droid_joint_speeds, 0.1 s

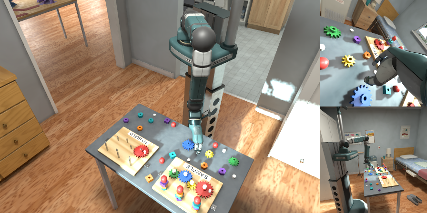R joints -56 73 116 -46 0, 288 366 61, 1 0 -100, 55 83 0, 28, tips 15 17 124, 15 77 125, 6 44 74. Torso joints 859. Base. Camera 852 863 1020, -42 -61 -67, -82 57 -2

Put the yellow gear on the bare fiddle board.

[-0.43, 0.03, -0.12, 0.05, -0.03, 0.71, 0.000, 0.000, 0.000, 0.000, 0.000, 0.000, 0.000, 0.000, 0.000, 0.000, 0.000, 0.000, 0.00]
